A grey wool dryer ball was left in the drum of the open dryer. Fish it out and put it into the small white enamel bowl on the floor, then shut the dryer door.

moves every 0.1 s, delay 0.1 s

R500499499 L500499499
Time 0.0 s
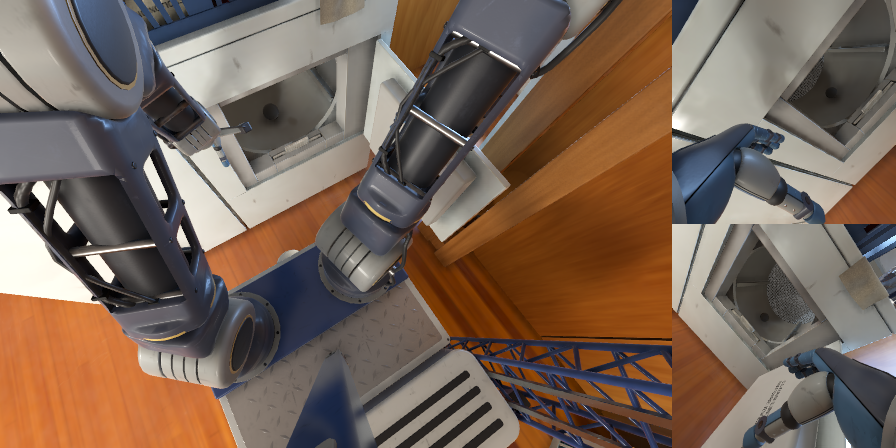C569 R544645365500600500449500586081t513490603i518589604m503590605r489590602e539526314 L428640355500600500551500414081t513510603i518411604m503411605r489410602e456525289

R492504503501498501500
R480510508503494502500
R468517513504492502500
R461522517505491503500
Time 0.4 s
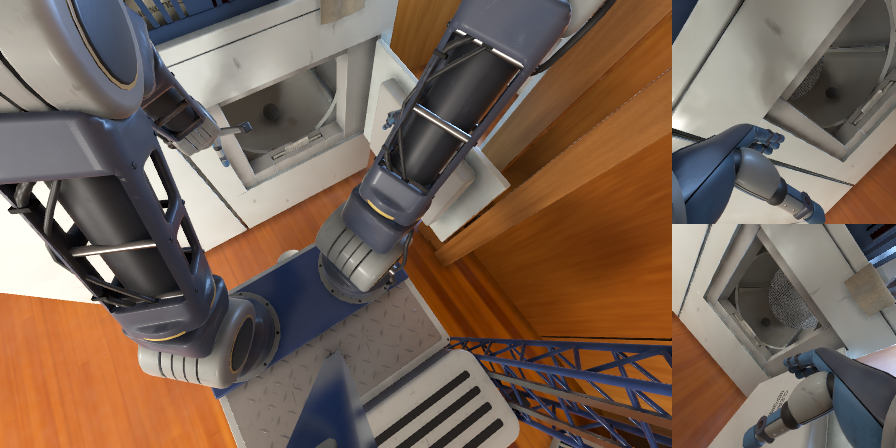C569 R536649368498600503443496582081t513490603i518589604m503590605r489590602e542529319 L428640355500600500551500414081t513510603i518411604m503411605r489410602e456525289

R457525519505491504500
R457525519505492504500
R457526519504495503500
R457527520504497503500
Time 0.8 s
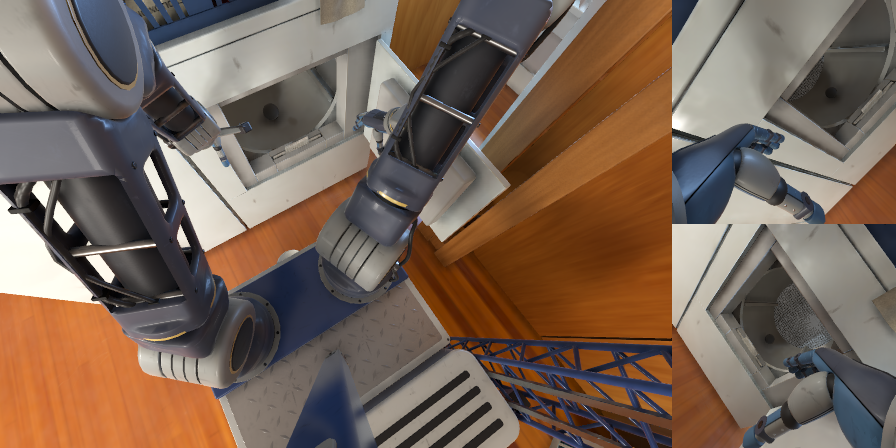C569 R517661377492599509434488574081t513490603i518589604m503590605r489590602e544539335 L428640355500600500551500414081t513510603i518411604m503411605r489410602e456525289

R458528519504498504500
R458528519504499504500
R458529520504501503500
R459530520504503503500
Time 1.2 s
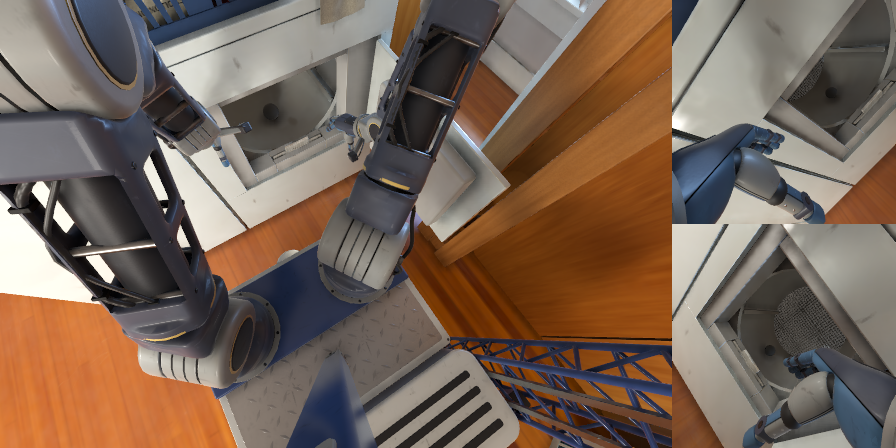C569 R499673386487598514434481573081t513490603i518589604m503590605r489590602e538553352 L428640355500600500551500414081t513510603i518411604m503411605r489410602e456525289

R460530520504505503500
R460531520504507502500
R460531519504508502500
R461531519503509502500
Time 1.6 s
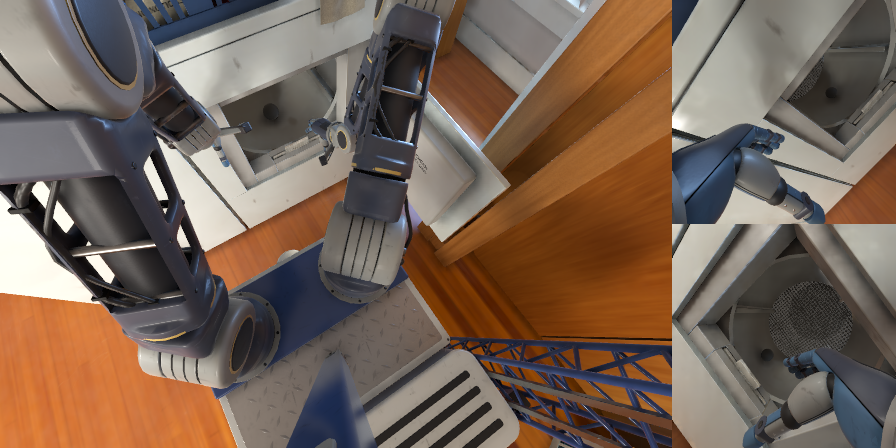C569 R481687395485597520442474577081t513490603i518589604m503590605r489590602e524570366 L428640355500600500551500414081t513510603i518411604m503411605r489410602e456525289

R465529518503510502500
R469525515503510502500
R480516510502507501500
R492506504
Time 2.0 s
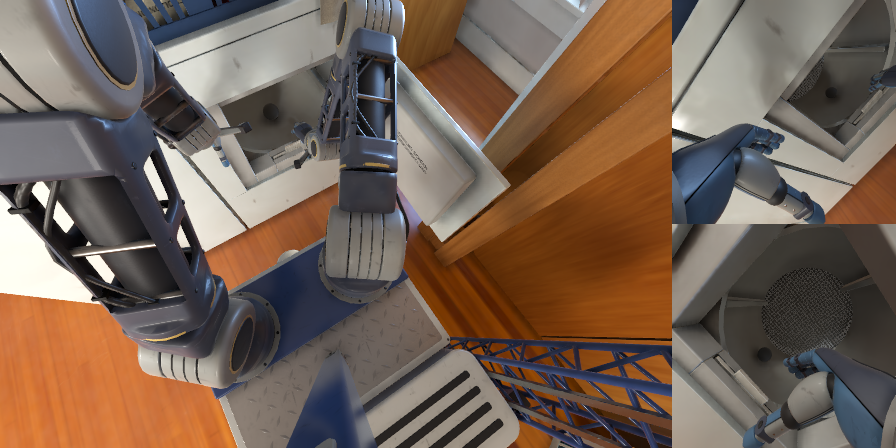C569 R469698402485596525453471583081t513490603i518589604m503590605r489590602e512583372 L429640355500600500551500414081t513510603i518411604m503411605r489410602e456525289

hold
R500499499
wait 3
R501498499
hold
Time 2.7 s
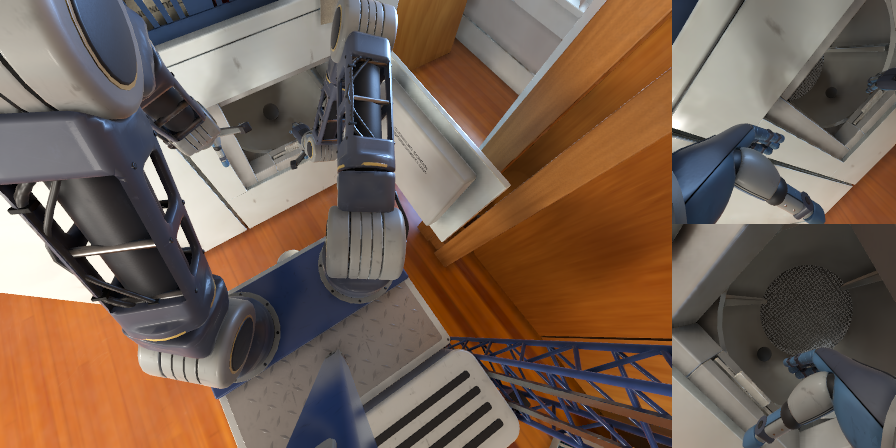C569 R468698402485596526453471583081t513490603i518589604m503590605r489590602e511583372 L429640355500600500551500414081t513510603i518411604m503411605r489410602e456525289

hold
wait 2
L500501499
Re501500499 L500502499e500503500
R500498500 L500504499e500505500
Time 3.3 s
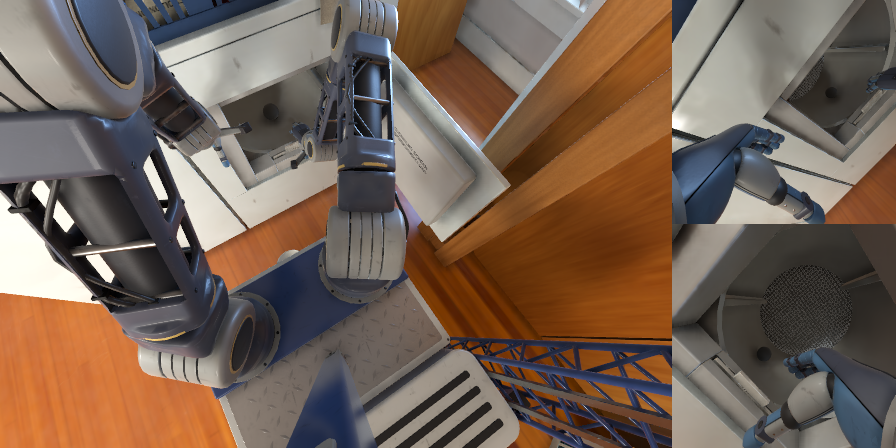C569 R469698402485596526453471583081t513490603i518589604m503590605r489590602e511583372 L428640355500600500551500414081t513510603i518411604m503411605r489410602e456525289

Re501500498 L500505499e500507499
Re500500498 L500506499e500507500
Re500500497 L500507499e500509500
Re500500497 L500509499e500510500
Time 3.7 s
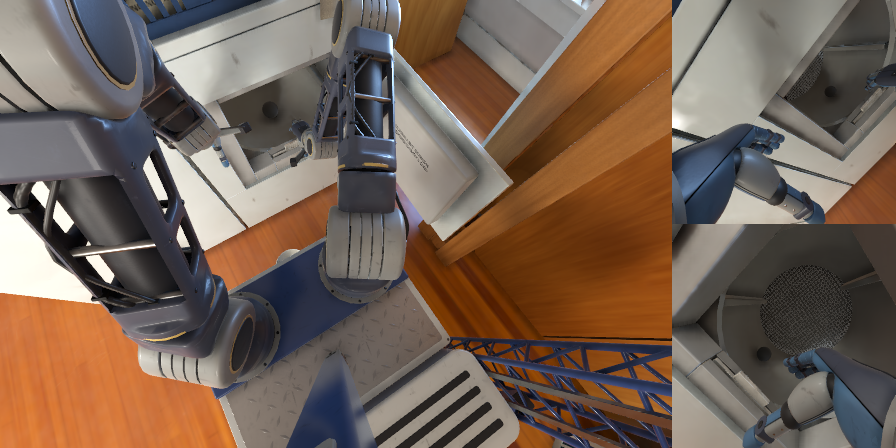C569 R469694402486596526453471583081t513490603i518589604m503590605r489590602e512579371 L428640355500600500551500414081t513510603i518411604m503411605r489410602e456525289

Re501500496 L500511500e500512500
Re501500495 L501512500e500513500
Re501500495 L501513499e500514500
Re501500494 L500514499e500515500
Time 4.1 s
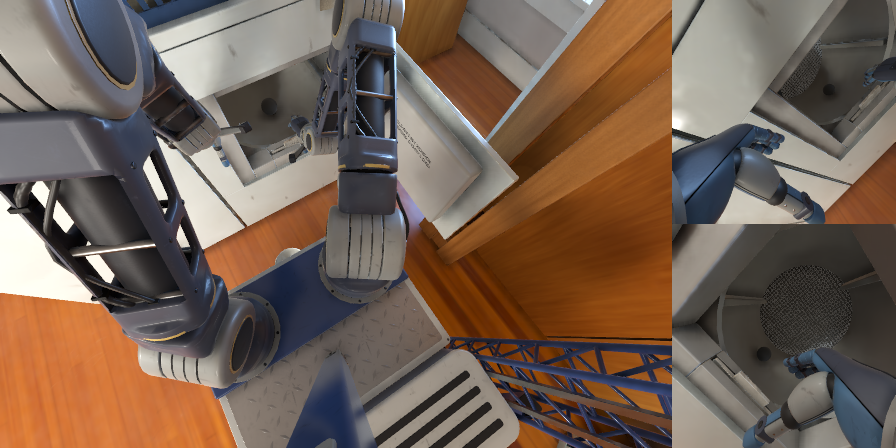C569 R469689402485596526453470583081t513490603i518589604m503590605r489590602e512574369 L429640355500600500551500414081t513510603i518411604m503411605r489410602e456525289

Re501500493 L500515499e500516500
Re501500492 L500516499e500517500
Re501500492 L500517499e500518500
Re501501491 L500518499e500520500
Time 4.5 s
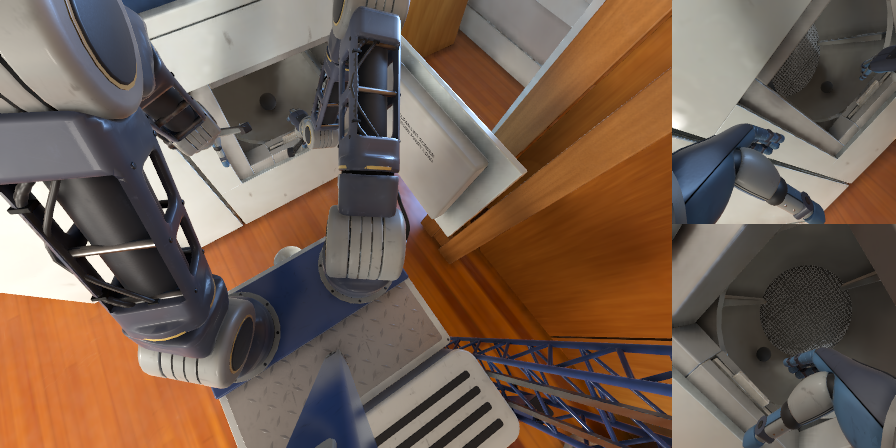C569 R469681402486596526453471583081t513490603i518589604m503590605r489590602e513567366 L429640355500600500551500414081t513510603i518411604m503411605r489410602e456525289

Re501501489 L500519499e500521500
Re501501488 L500520500e500521500
Re501501488 L500520500e500522501
R500498500e501501487 L500521499e500521501
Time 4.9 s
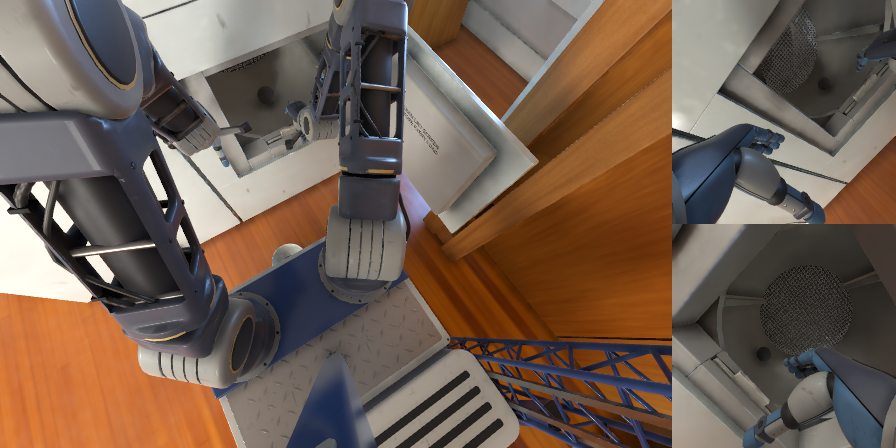C569 R469672402486596526453471583081t513490603i518589604m503590605r489590602e513558361 L428640355500600500551500414081t513510603i518411604m503411605r489410602e456525289

Re501502487 L500522499e499522502
Re501502487 L500522499e498522502
Re501503486 L501522499e498522502
Re501503486 L501523499e499522503
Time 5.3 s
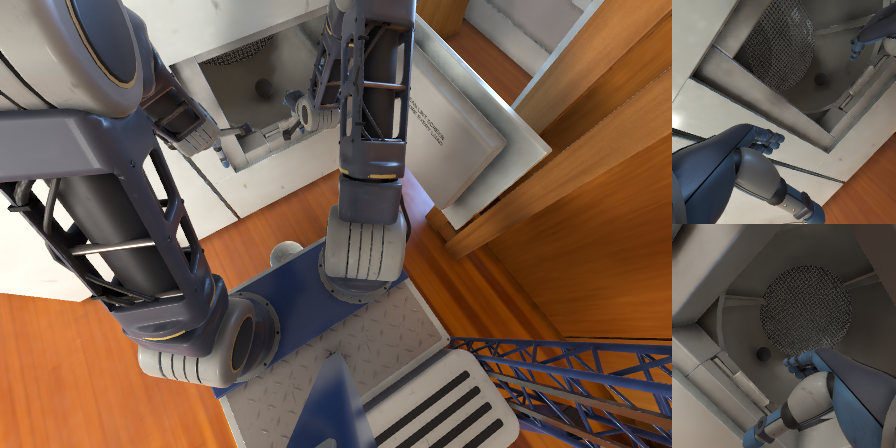C569 R469663402486596526453471583081t513490603i518589604m503590605r489590602e513550355 L429641355500600500551500414081t513510603i518411604m503411605r489410602e455526290

Re501504486 L500522500e499522503
Re501504485 L500521500e499521502
Re501505485 L500519499e500521500
Re501505484 L500519499e500520500
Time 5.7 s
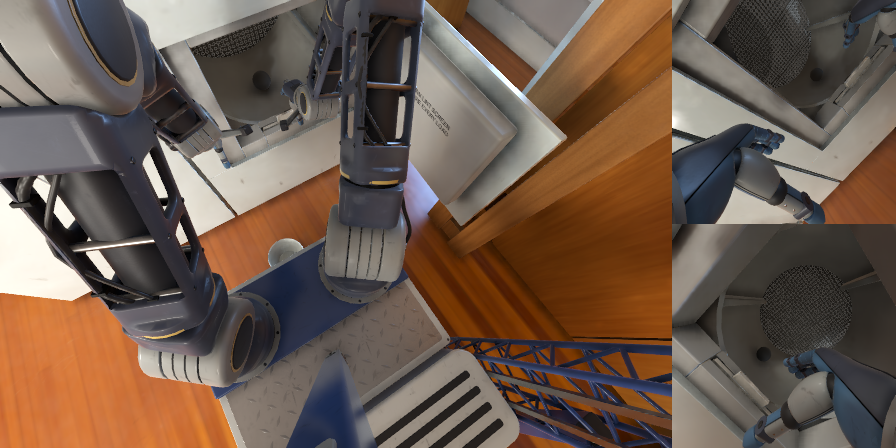C569 R469654402486596526453471583081t513490603i518589604m503590605r489590602e514543349 L428642355500600500551500414081t513510603i518411604m503411605r489410602e455526291

Re501506484 L500519500e499521500
Re501506484 L500520500e500521500
Re501507483 L500520499e500521500
Re501507483 L500520499e500521500
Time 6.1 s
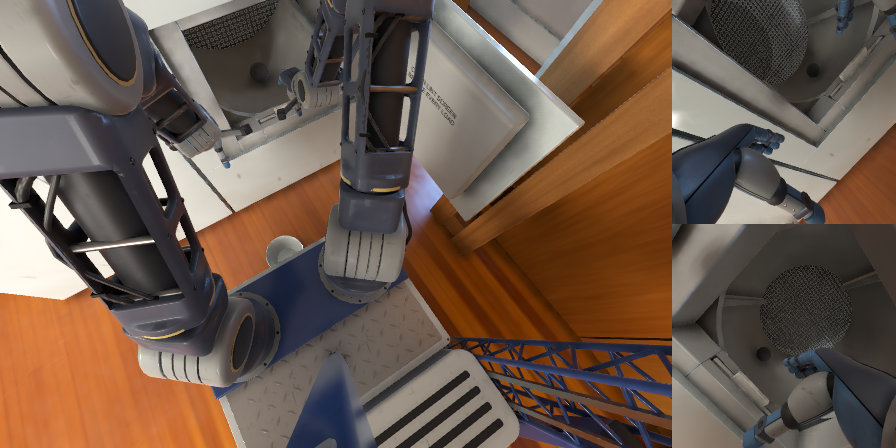C569 R469645402486596526453471583081t513490603i518589604m503590605r489590602e514537341 L428642355500600500551500414081t513510603i518411604m503411605r489410602e455526291

Re501508483 L500519499e500521500
Re501509483 L501519500e500521500
Re501509483 L501519500e500521500
Re501510483 L500519499e500521500
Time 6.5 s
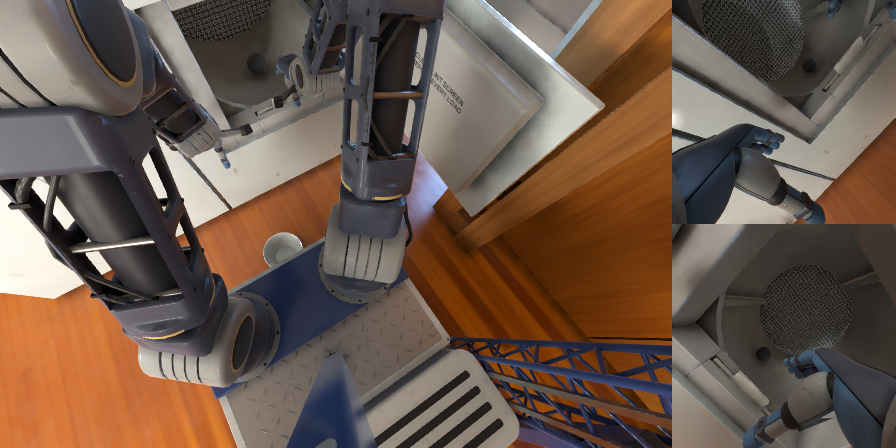C569 R469636402486596526453471583081t513490603i518589604m503590605r489590602e515531334 L429641355500600500551500414081t513510603i518411604m503411605r489410602e455526291

Re502511483 L500518499e501520499
Re502511483 L500517500e502520498
Re501512484 L500516500e502520497
Re501511486 L500515499e501518498
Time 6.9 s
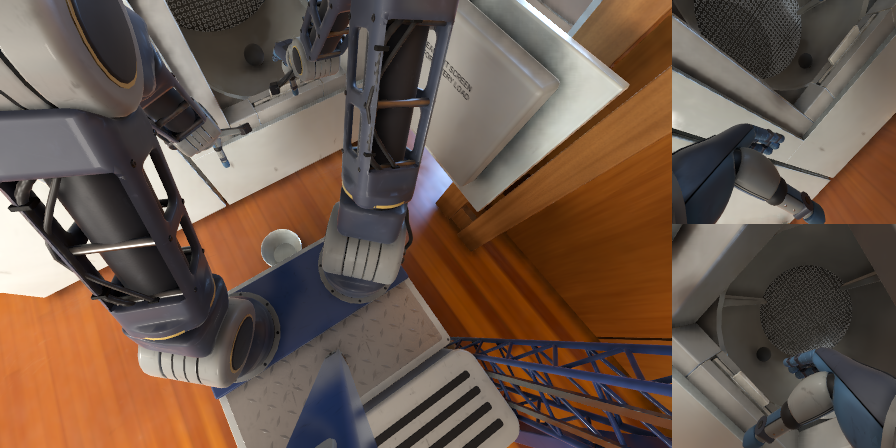C569 R469627403486596526453471583081t513490603i518589604m503590605r489590602e515527327 L428640355500600500551500414081t513510603i518411604m503411605r489410602e456525290

Re501510488 L500514499e501515499
Re501509490 L500512500e500513500
R500500499e501508492 L500511500e500512501
Re501507493 L500510500e500511501
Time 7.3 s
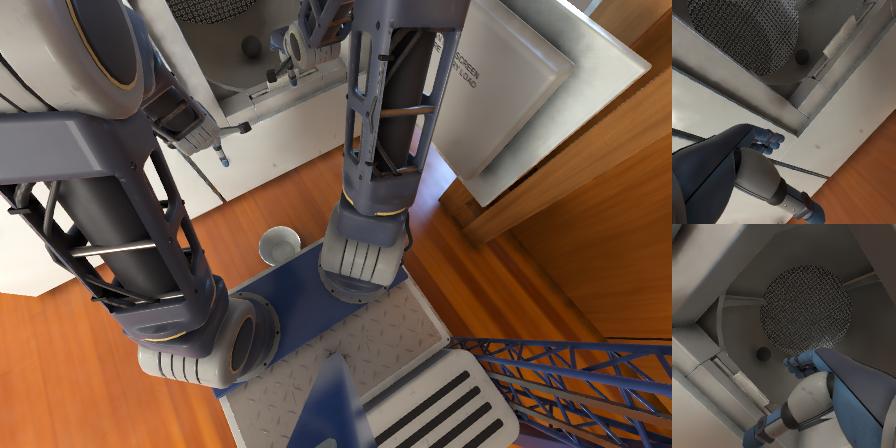C569 R469621402486596526453471583081t513490603i518589604m503590605r489590602e516524322 L428640355500600500551500414081t513510603i518411604m503411605r489410602e456525289

Re501507494 L500509499e500510500
L500508499e500508500
L501506500e500507500
L501504500e500505500
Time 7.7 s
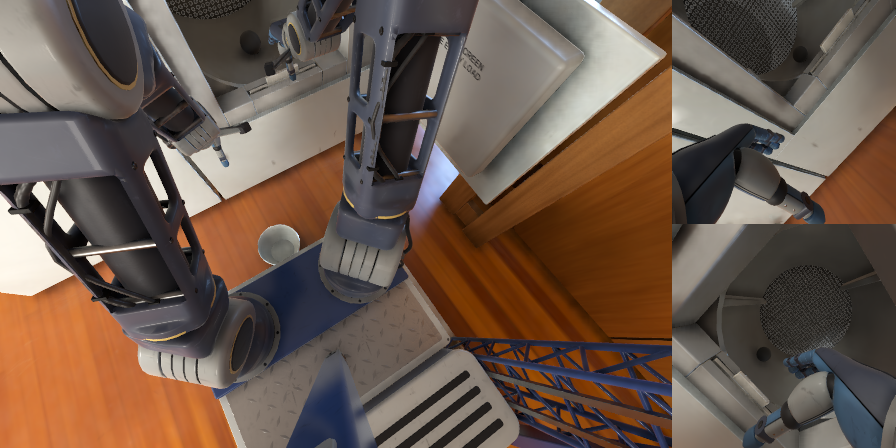C569 R469618402486596526453471583081t513490603i518589604m503590605r489590602e516523319 L429640355500600500551500414081t513510603i518411604m503411605r489410602e456525289

L500503500e499503500
Le499502501
hold
hold
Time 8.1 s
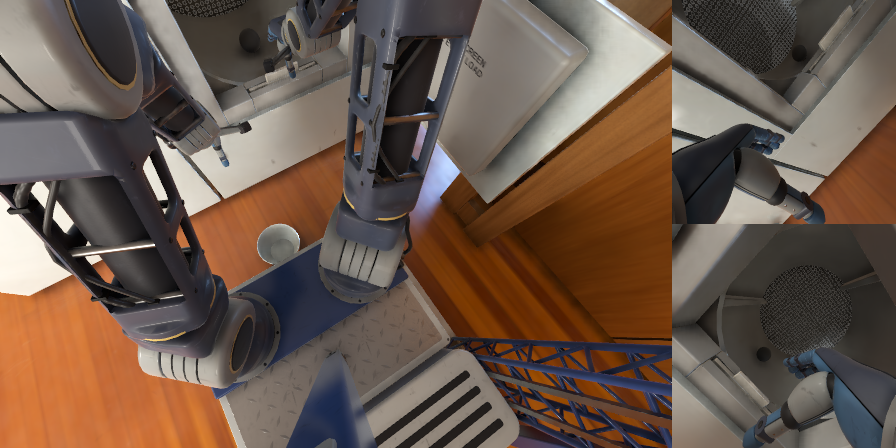C569 R469617402486596526453471583081t513490603i518589604m503590605r489590602e516523318 L428640355500600500551500414081t513510603i518411604m503411605r489410602e456525289

R492503510502502501500 L496500496500499500500
R483506522503504502500 L492500492500497500500
R476508531504505502500 L490499490500496500500
R474508536505506502500 L490499490500496500500
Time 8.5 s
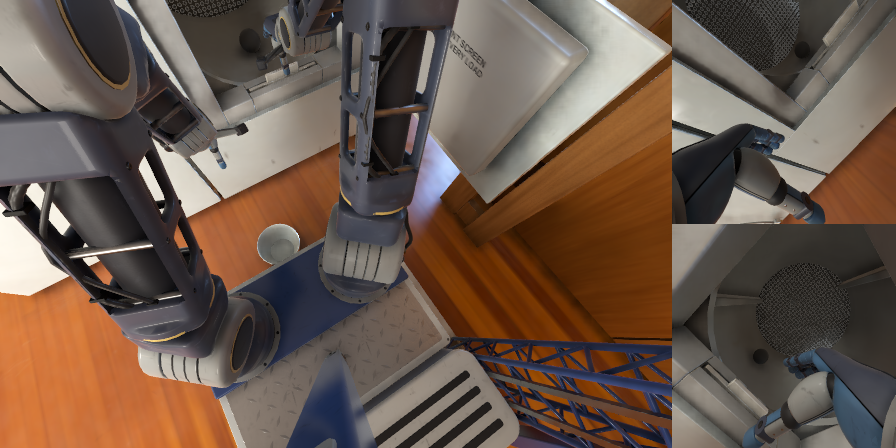C569 R462619411485594530458467584081t513490603i518589604m503590605r489590602e510526326 L426640352500600500554500416081t513510603i518411604m503411605r489410602e455525288

R473509539506506502500 L488499489500496500500
R474510540506505502500 L487500487500496500500
R476511541505503502500 L485500485500495500500
R477511542505502502500 L484500485499494500500
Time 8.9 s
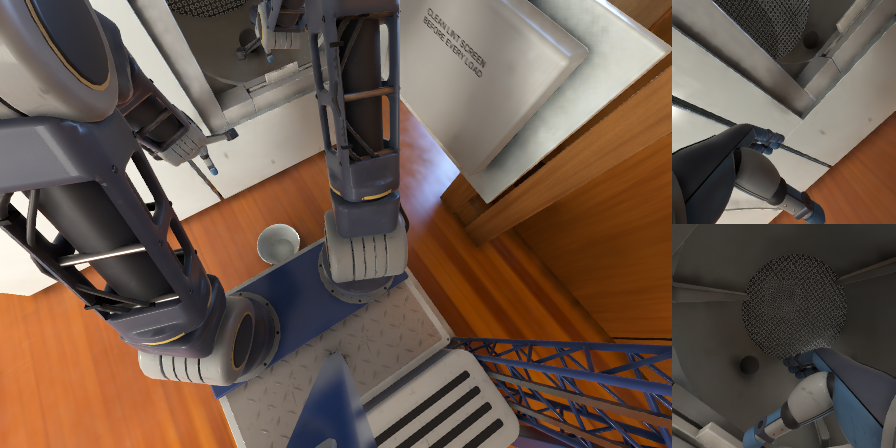C569 R451624429484591537465459584081t513490603i518589604m503590605r489590602e499535339 L420640347500600500559500420081t513510603i518411604m503411605r489410602e452524286

R477511543505501502500 L484499483499493499500
R478513543505500502500 L483499481499493499500
R480516542504500502500 L483499481498494499500
R481519540503500502500 L485500482498494499500
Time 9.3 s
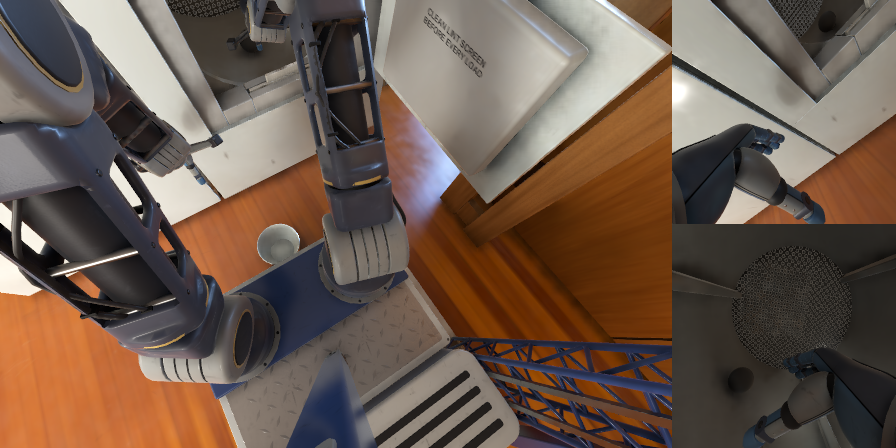C569 R442630447482589543467453582081t513490603i518589604m503590605r489590602e492549352 L413640340502600498567497426081t513510603i518411604m503411605r489410602e450523284

R481523539503500501500 L486500484499494499500
R481525537 L488500485499495498500
R482526534 L489499486498496498500
R485526530501500501500 L491499487498496499500
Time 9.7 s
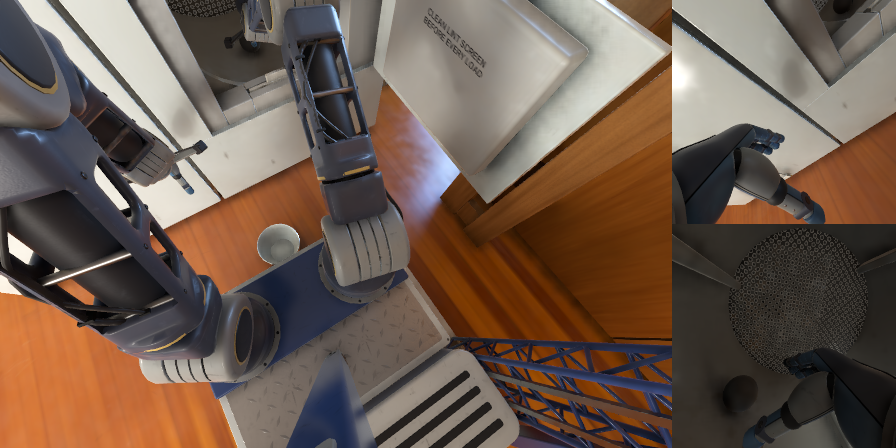C569 R434640464482587545467452581081t513490603i518589604m503590605r489590602e485568362 L407640333505600496572494431081t513510603i518411604m503411605r489410602e447522282

R488523524 L492500489499496499500
R491517519 L493500490499497499500
R494508510 L496499494
R499502503 L499499498500499500500
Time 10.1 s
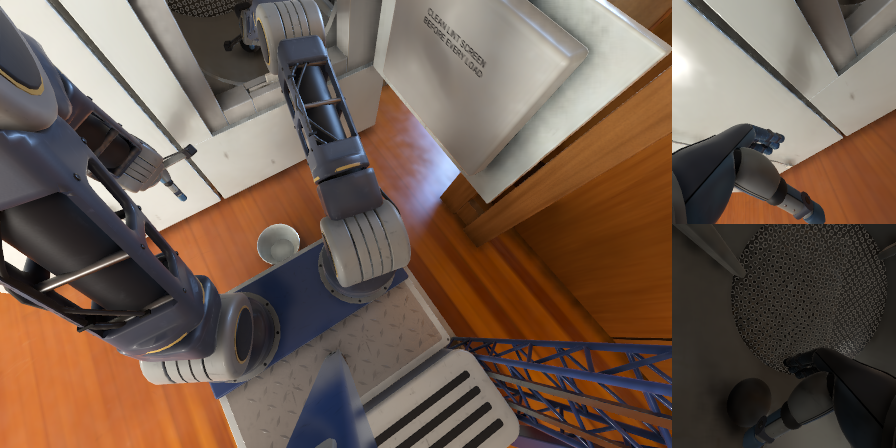C569 R429649472481587545467451581081t513490603i518589604m503590605r489590602e481582366 L405640329506600495575492434081t513510603i518411604m503411605r489410602e447522280

hold
hold
R499509506
R498518513500501500500
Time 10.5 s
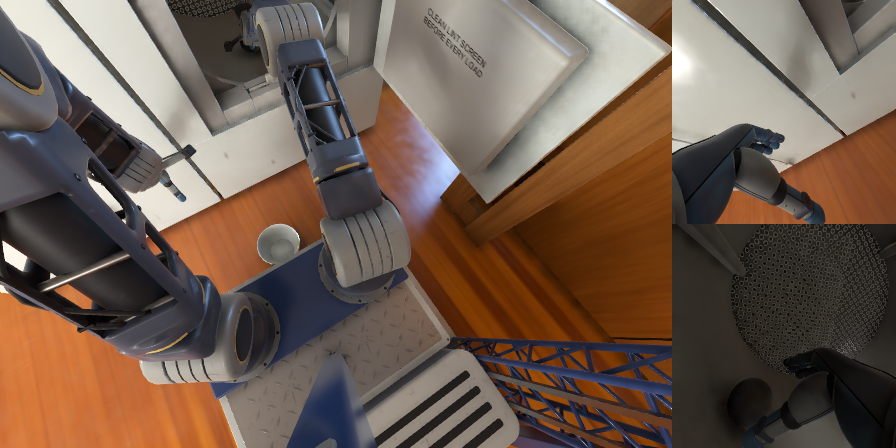C569 R429650473481587546468451581081t513490603i518589604m503590605r489590602e480585367 L405640329506600495575492435081t513510603i518411604m503411605r489410602e447522281

R497523514
R496520513
R497518511
R497515508
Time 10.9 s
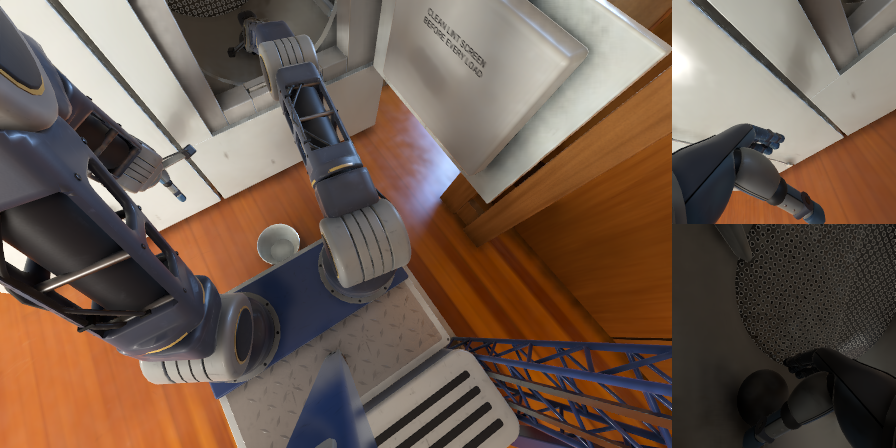C569 R428659479482587545468451581081t513490603i518589604m503590605r489590602e477601368 L405640329506600495575492435081t513510603i518411604m503411605r489410602e447522281

R498511506
R498509504501500500500
R498504502
hold
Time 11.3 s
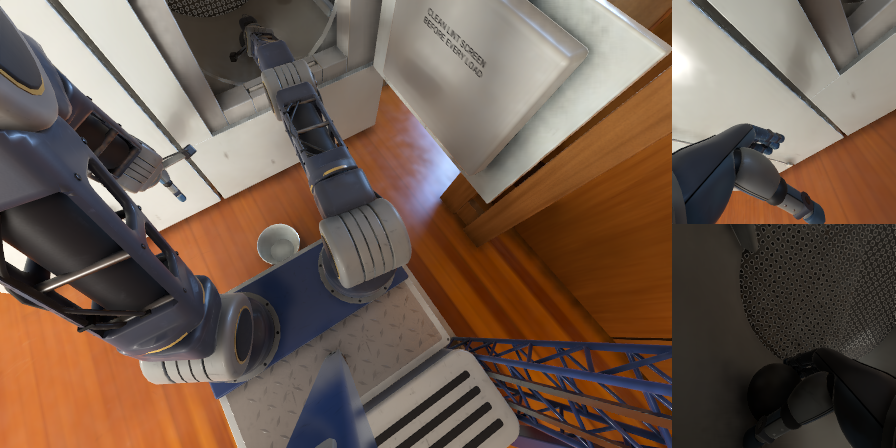C569 R427664481482587546468451581081t513490603i518589604m503590605r489590602e476612368 L405640329506600495575492435081t513510603i518411604m503411605r489410602e447522281

hold
Rt500505501i500495501m500494500r500494500
Rt500512501i500488501m500488500r500488500
Rt500513501i500487501m500488500r500488500
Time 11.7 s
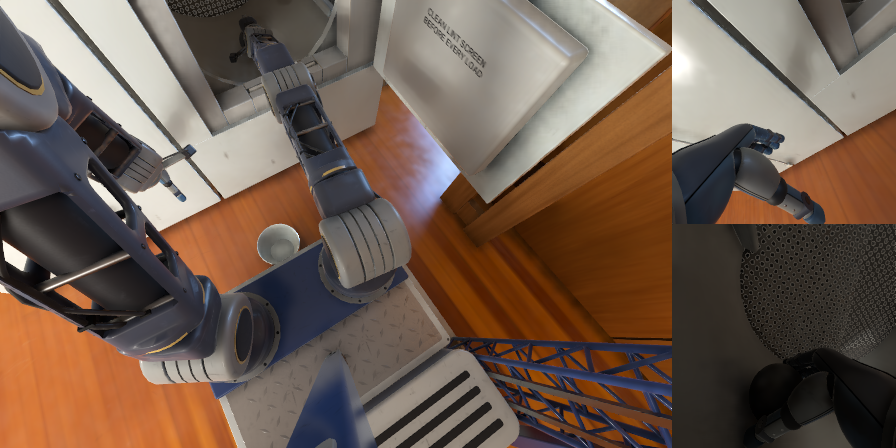C569 R427664481482587546468450581075t513495604i518582606m503583605r490583602e476612368 L405640329506600495575492435081t513510603i518411604m503411605r489410602e447522281

Rt500512500i500489500m500488500r500488500
Rt499500500i500501500
Rt500513501i500496501m500499500r500498500
Rt501526500i500489501m500497500
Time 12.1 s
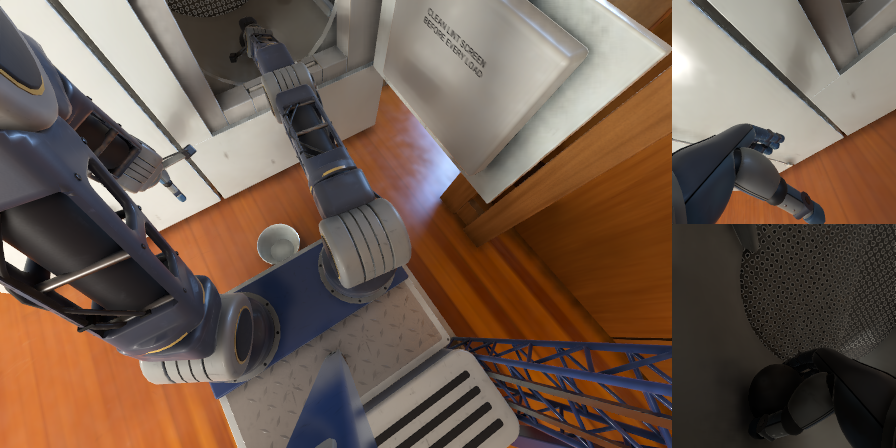C569 R427664481482587546468450581065t512499604i518577606m503577606r490573602e476612368 L405640329506600495575492435081t513510603i518411604m503411605r489410602e447522281

Rt502535496i499483499m500493499
Rt502531496i499482499m500490499r500499500
Rt502530496i499481499m500489499
Ri500480499m501489499r500498500
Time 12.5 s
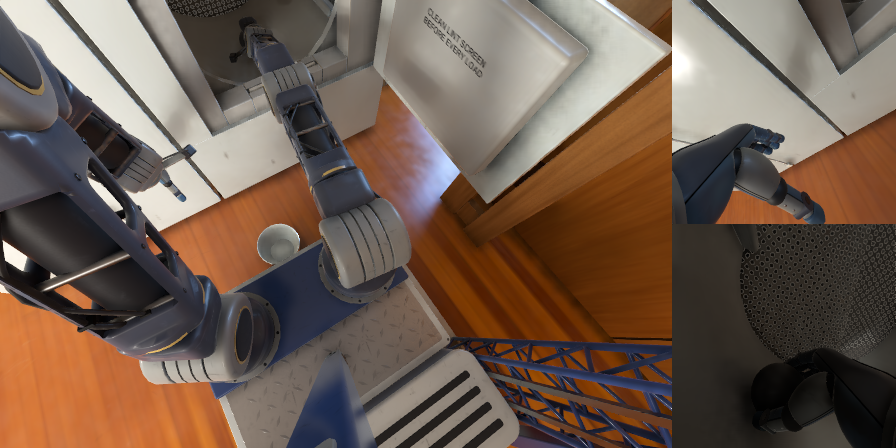C569 R427664481482587546468450581057t513507605i517576606m503577605r490573602e476612368 L405640329506600495575492435081t513510603i518411604m503411605r489410602e447522281

Rt501529494i500478498m501487498r500496500
Rt501529494m500487499r500496500
R501497499
R504488495
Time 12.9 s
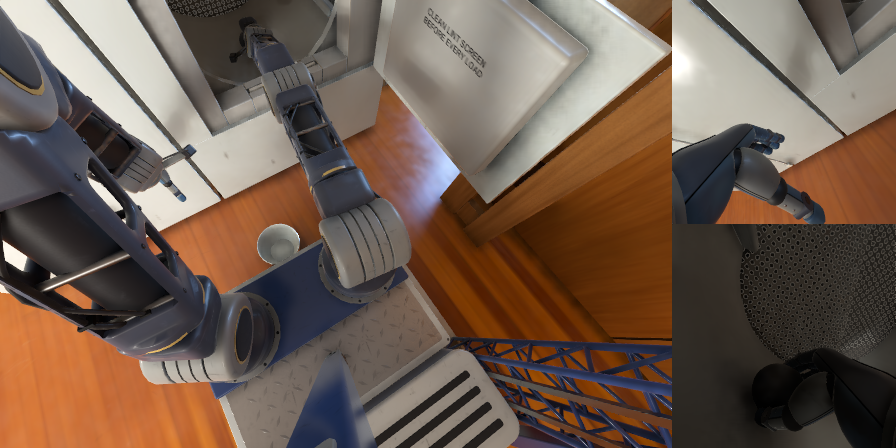C569 R427663481482587546468450581050t513510605i518572606m504573605r490569602e476611368 L405640329506600495575492435081t513510603i518411604m503411605r489410602e447522281

R506477488
R508465481t502523495i499484498m500491498r500499500
R510460474t501518497i500488499m500493499
R513456470t501512498i500492499m500497499
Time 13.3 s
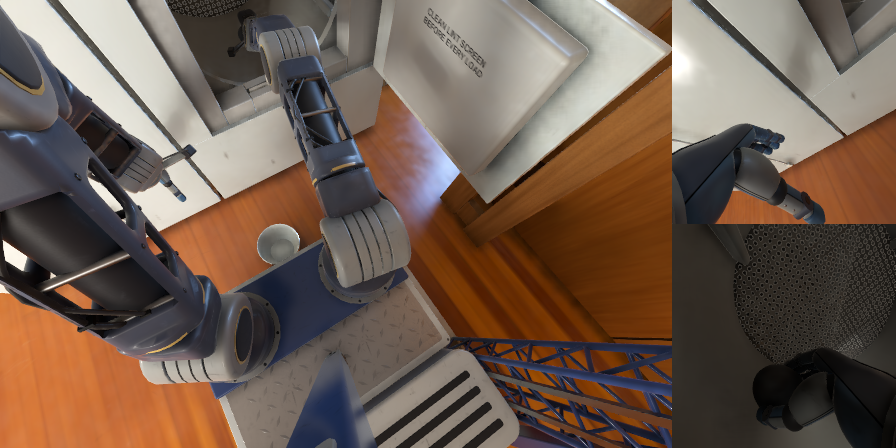C569 R430651474482587547468450580046t513512605i517570605m504571605r490568602e481585367 L405640329506600495575492435081t513510603i518411604m503411605r489410602e447522281

R515457467t501506500i500495500m500499500e518437483
R518459465t500502500i500498500m499500500e519442480
R519462462498500499500t500501500m500499500e518446476
R519468459497500499500t500504500i500496500m500498500e517450473
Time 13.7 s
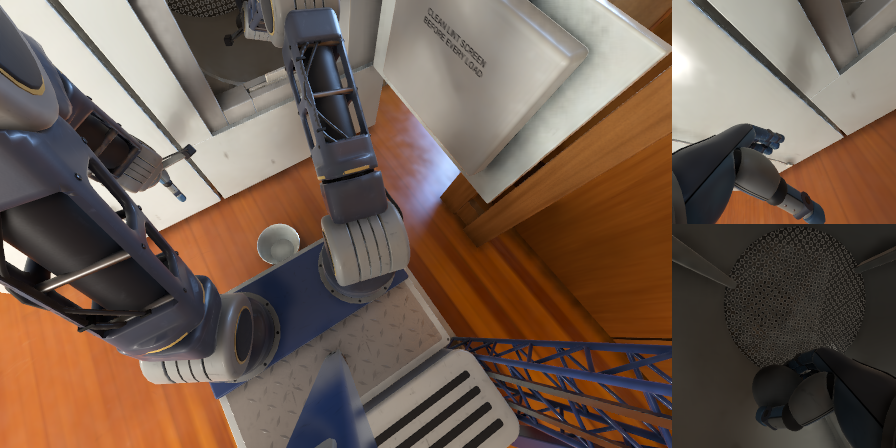C569 R437633459482587546468450581048t513510605i517570605m503571605r490568602e488559358 L405640329506600495575492435081t513510603i518411604m503411605r489410602e447522281

R520473456496500499500t501511499i500493500m500497500e516455471
R520479453495500498500t501518497i500489499m500495499e515459469
R521484451495500498500t501519497i500489499
R521488449494500498500t501522496i500484498m500490499r500497500
